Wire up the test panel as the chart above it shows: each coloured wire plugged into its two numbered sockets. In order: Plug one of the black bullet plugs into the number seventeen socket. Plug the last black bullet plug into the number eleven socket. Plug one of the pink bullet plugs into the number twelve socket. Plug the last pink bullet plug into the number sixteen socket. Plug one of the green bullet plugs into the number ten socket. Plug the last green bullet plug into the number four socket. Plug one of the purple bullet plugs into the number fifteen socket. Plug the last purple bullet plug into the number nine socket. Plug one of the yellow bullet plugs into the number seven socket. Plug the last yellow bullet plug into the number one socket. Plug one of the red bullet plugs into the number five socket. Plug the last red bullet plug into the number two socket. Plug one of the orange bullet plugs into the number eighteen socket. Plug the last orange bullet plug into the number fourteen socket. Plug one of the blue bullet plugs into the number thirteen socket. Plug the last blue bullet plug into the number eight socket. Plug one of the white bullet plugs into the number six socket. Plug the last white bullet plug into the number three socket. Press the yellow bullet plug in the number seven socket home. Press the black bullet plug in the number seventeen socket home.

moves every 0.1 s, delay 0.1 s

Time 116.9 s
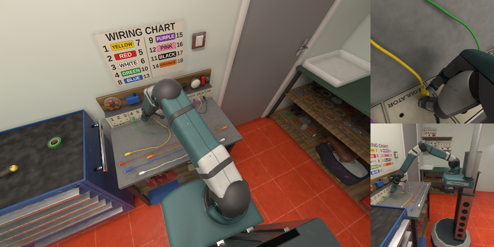C552 R440691419512555583428562469000t517537624i517557625m507545563e485576339

R497498510501500501500
hold
hold
R499499506t500515494i503483493
R500500502t499500500i500499500
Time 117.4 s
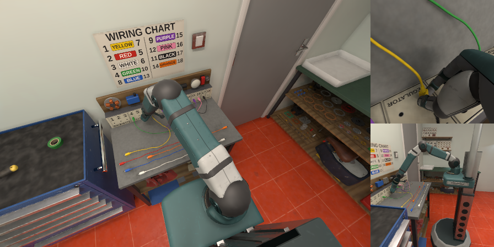C552 R440690420513555583428562469000t519538624i517558625m507545563e485576340

R500500501t500498500i500502500
R500499498t500496500i499503500
R500492490500499500500t500496500i499503499
R500484480499500501500
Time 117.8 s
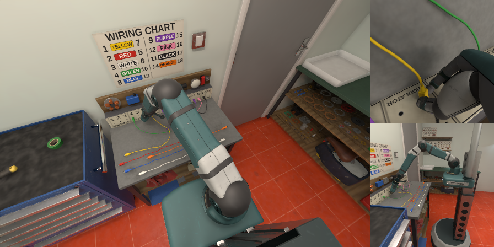C552 R440690418512554583428562470003t519535624i517562626m507545563e486575338

R497481472495509507500
R493485468491519514500t498498500m500499505
R491490469487527519500t497498500i499500500m500499506
R490493470485531522500m500499507
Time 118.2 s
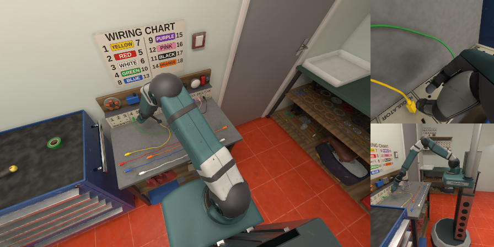C552 R438683407517563576415549479007t518532624i516563625m507544565e486566333

R491496472484532522500
R491498474484532522500t499499501m499501504
R491498474484532522500m499500502
R492498474484531522500m499500502
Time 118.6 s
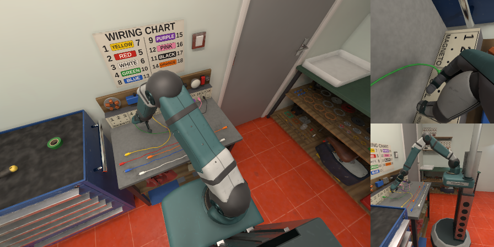C552 R435683394523584549403518514008t516531624i515563625m506544571e486561328

R492499475483531522500m500500502
R492500474483531522500
R492501473482531522500m500500502
R493503472482531523500
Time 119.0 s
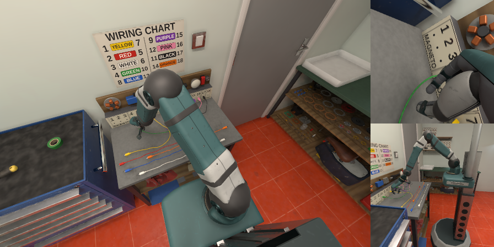C552 R431683382508598519416496554008t516530625i515563625m506544573e485558325

R493506469481530523500
R492510465481529522500
R490515461481525521500
R489520458482521519500
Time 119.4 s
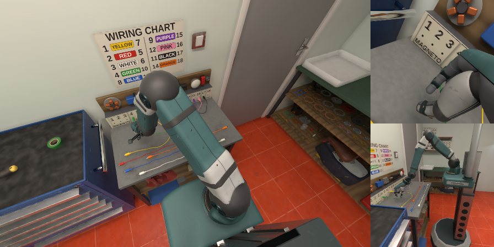C552 R427686368479598495448493585008t516530625i515563625m506544574e483557322

R490521464487513513500
R491519472493505507500
R495512484497501503500
R498505494
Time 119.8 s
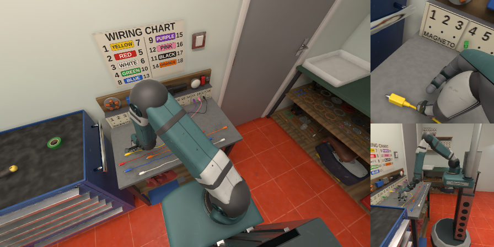C552 R422694354462591485463500593008t516530625i515563625m506544574e477563320

hold
hold
R493502496500498500500
R486505492501496500500
R483510491501495499500
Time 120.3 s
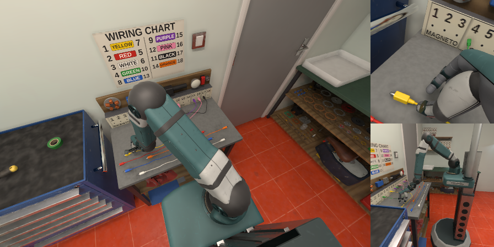C552 R421695353461591484463500593008t516530625i515563625m506544574e475564320

R485512491500496499500
R490512494500497499500
R495510497
R499506499
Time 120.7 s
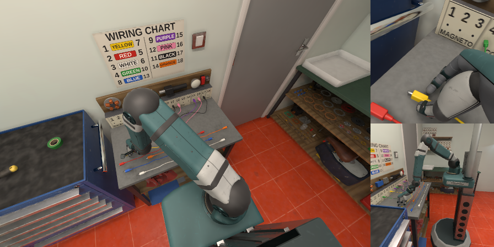C552 R415700350464592483457500590008t516530625i515563625m506544574e470569319

Rt499500500
hold
Rt498499500
Rt499505500i501496500
R500501500
Ri500496500
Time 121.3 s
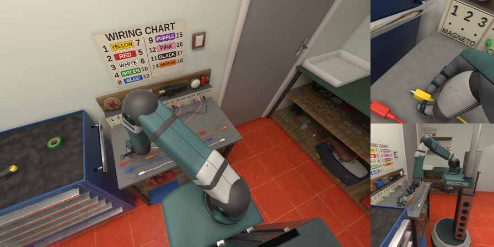C552 R415700350464592482457500590007t516531624i515563625m506544574e470569319

R500501501t499506500i500496500
Rt499501499i500495500
Rt499505498i500496499
Rt500512496i502490496m500500498
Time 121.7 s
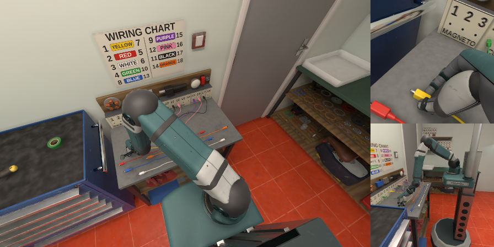C552 R415700350464592482457500590002t516534625i516559626m506544574e470569319

Rt501519493i503485493m500500497
R500499500t501519493i503484493
R500493500t501519493m500500497
R500485501500501501500t500512496i501489496m500500497
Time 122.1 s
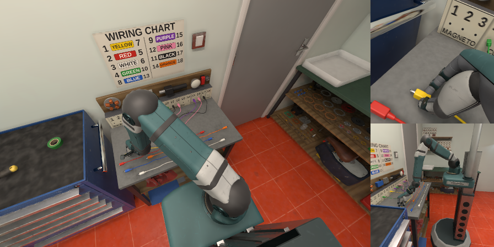C552 R415700350464592482457500590000t516537624i516558625m506544571e471568319

R498477505496506502500t500508498i501493498m500500497
R494474510490512503500m500500497
R489478517483520505500t501508498m500500497
R487486522479527507500m500500497
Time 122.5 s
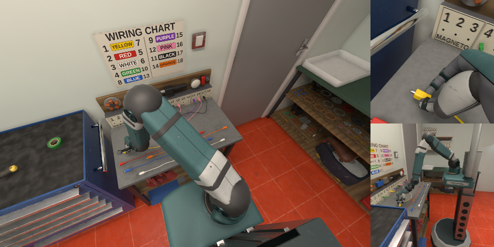C552 R413691352458588478468508594000t515536624i516559625m506544568e475562317

R486491525477531507500t501509497i501491497m500500497
R486493525477532507500t501511496i501489496m500500497
R486494525478532507500t502513496i502488496m500500497
R486496525479533506500t502514495i503486495m500501498
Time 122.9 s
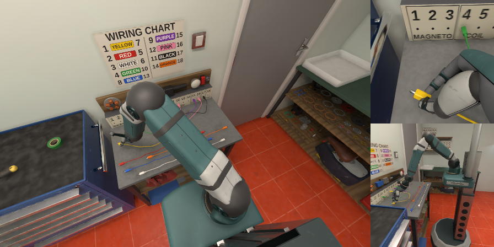C552 R407687361441576474503534594000t515536624i516559625m506544565e475563319

R486497525479534506500t502516494i503484494
R485497525480534505500t502517494i503482493
R484497525481535505500
R483499526482535504500
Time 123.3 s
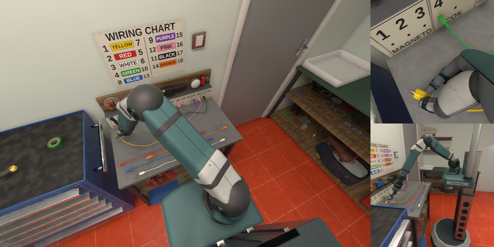C552 R399685371425564485539561569000t516537624i517558625m506545563e473567321

R483505527484532503500
R483511528488526502500
R487516526493516501500
R491517521498507501500
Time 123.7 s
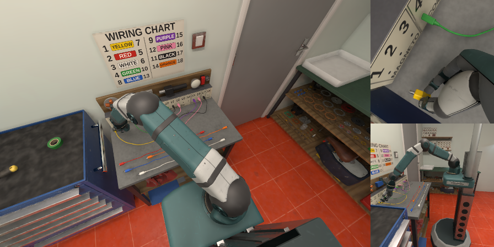C552 R392686383420559507558575530000t516537624i517558625m506545563e470577325

R496511512
hold
Rt502512496i500488495
R500499500500500500500t502507498i499492497
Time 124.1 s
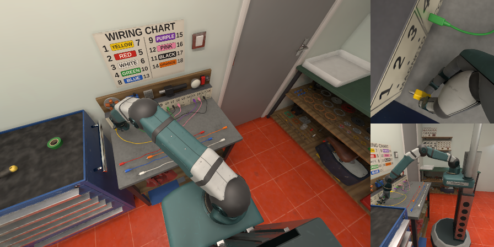C552 R390691389420559511560576525000t516537624i517558625m506545563e468585327

R500500500
Ri501492498
hold
R500499501
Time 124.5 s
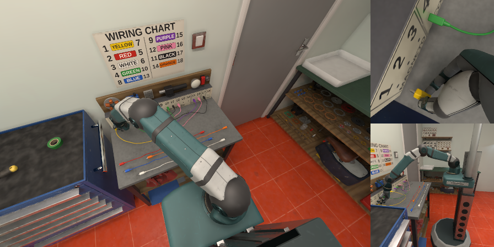C552 R390691389420559511560576525001t516536624i516559625m506545563e468585327

R497499505
R495499509
R495500510
R496500509
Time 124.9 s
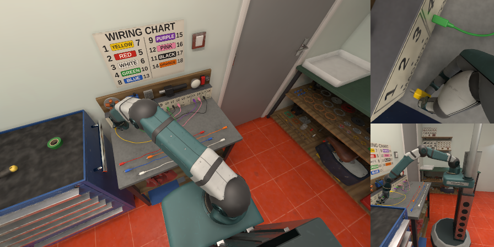C552 R388691390420559511560576525001t517536624i516559626m506545563e468586328

R497500507
R498500505500500500500
R499500504
R499500504500501501500
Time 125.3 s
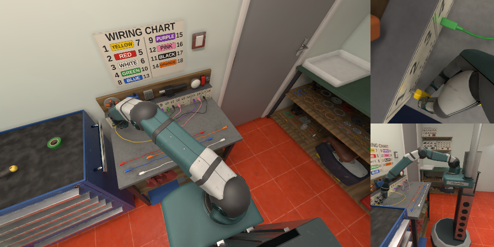C552 R387691393420559511560576525001t516536624i516559626m506545563e467589329

R500501502502506507500t502509497i502490496
R500502500504511513500t502511497i502488496
R500502499504514517500t503513496i503486495
R501503499503515518500t503515495i503485494
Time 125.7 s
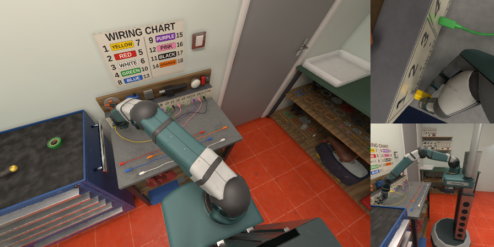C552 R387691394417552519555580523000t515537624i516558625m506545563e468588329

R500503499502516519500t503516494i503483493
R500502500500515519500t503517494i502482493
R500501500500510513500t504517494
hold
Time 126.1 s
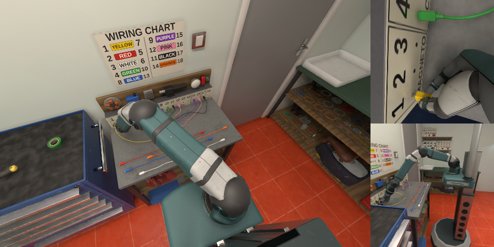C552 R387692394412529538537592515000t515537624i516558625m506545563e467587328

hold
hold
R499498503t505525489i505475488
R498496504t506529486i506471485
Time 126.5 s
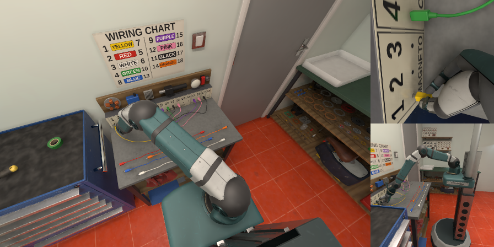C552 R387692394412525541533593514000t515537624i516558625m506545563e467587328

R497496505t506530486i506470485
R496495505i506470484
R495495507
R494494510
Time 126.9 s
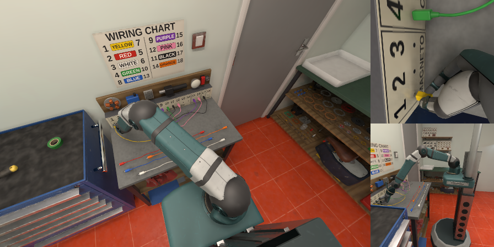C552 R386691394413526541534593514000t515538624i516558625m506545563e467587328

R494495513501500500500
R493495514t504530485i506470485
R493496512
hold
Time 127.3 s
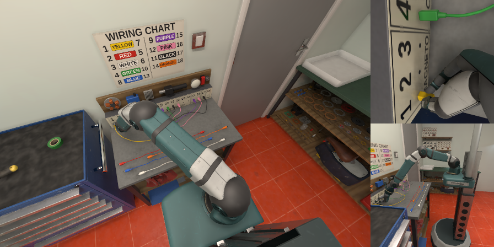C552 R385691397413527541535593513000t512540623i516560625m506545563e467588329

hold
hold
R497498504t504514495i503483494
R499499501t501500500i500499500
R500500500t500498500i500502500
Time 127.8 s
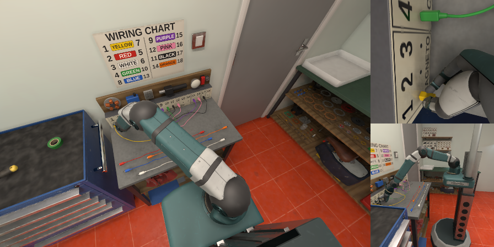C552 R386691396413526541535593514000t511540623i515561626m506545563e467588328

R502499499t500496500i500504500
R510493494
R522486489502499499500
R539484489508490493500t501496500i500500499m500500502
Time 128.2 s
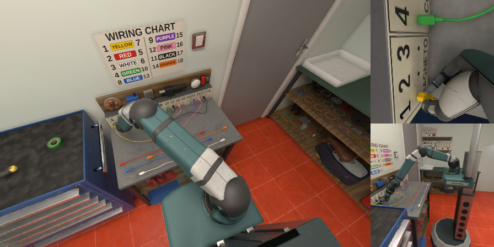C552 R389689395413526541534593514004t510536623i515565626m506545563e468585328

R552488492516481486500t503496501i500499500m500498504
R558492496520475481500t504496501m500497505
R559495498522472478500t503497501i500499500m500499504
R560496499522471476500m500500503
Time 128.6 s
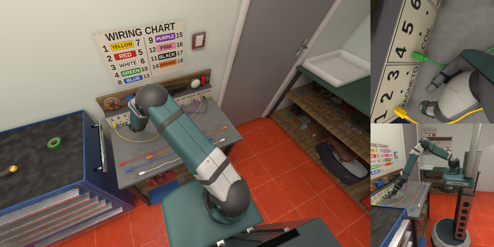C552 R409685391410537524544578545006t514532624i515565626m506543567e476572328

R559496500522471476500m500500502
R558496501521471475500m500500502
R556496501520471474500t501499500m500500502
R555496500519471473500m500500502
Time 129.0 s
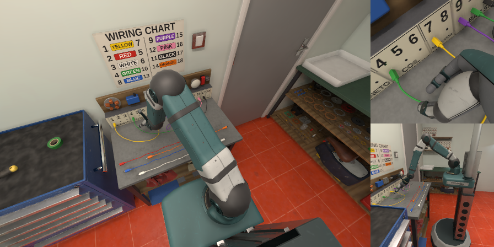C552 R434684390423564503538542582007t514531624i516564625m506543569e487563331

R555497499518471473500m500500502
R556498499517471472500m500500502
R558499499516471471500m500500502
R560500499515472471500m500500502
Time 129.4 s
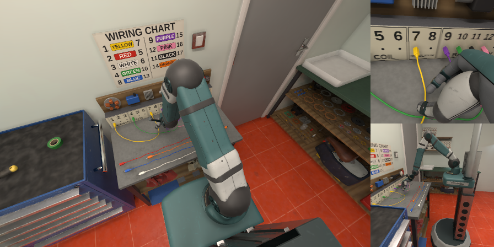C552 R462684389459591497505506600008t515530624i516564625m506543572e501554331

R562502498513473471500
R563504498511475471500m500501502
R563506498510477473500
R564509498508482475500
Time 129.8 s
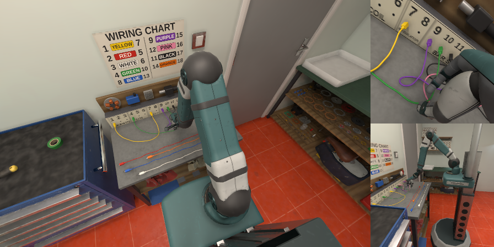C552 R485685388494600504472494596008t515530624i516564625m507543574e509551332

R565511498506486478500
R564514498504492482500
R560515498502497486500
R551515499501501491500
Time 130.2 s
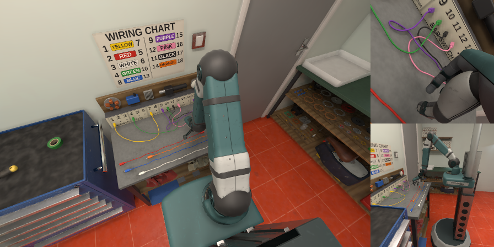C552 R512690387521597513455498589009t515530624i516564625m507544574e519552336

R539512500501504495500
R523507500
hold
hold
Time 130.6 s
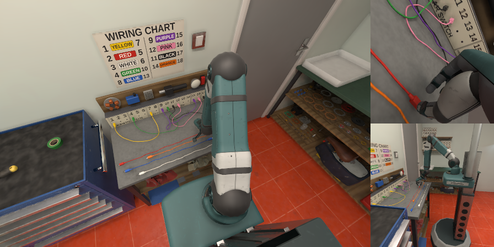C552 R525694387527595513458500591009t515530624i516564625m507544574e526556340

R501500500
hold
hold
R501508500499500500500
R502516500499501500500
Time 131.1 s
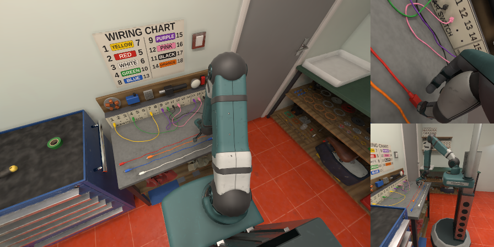C552 R525694387528595513458500591009t515530624i516564625m507544574e527556340

R502517501
R501512501
R500506499
hold
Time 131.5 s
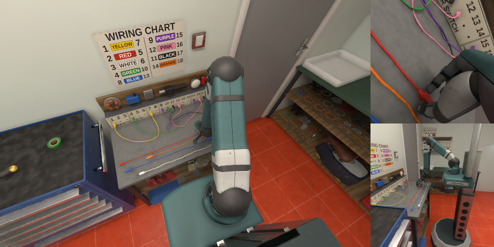C552 R526700387528595512459500591008t515530624i515563625m507544574e527561344

Rt500502500i500497500
Rt501506499i501493499m500500497
Rt501510497i502489497
Rt501516495i503483494m500500497
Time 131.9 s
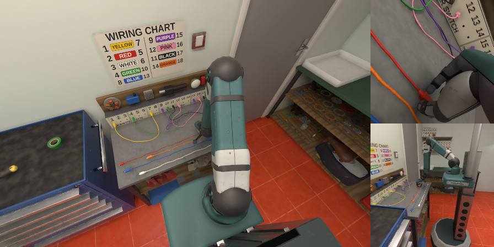C552 R526700387528595513459500591002t516535623i516560625m507544572e527561344

R500501500t501515495i503485494m500500497
R500500500m500500497
Rm500500497
Rm500500497
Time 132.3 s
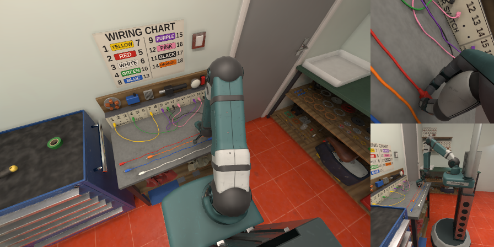C552 R526700387528595512459500591000t516537623i517558624m507544569e527561344

Rt501508498i501491498m500500497
Rt501503499i500496499m500500497
Rm500500497
Rt501506498i500494498m500500497
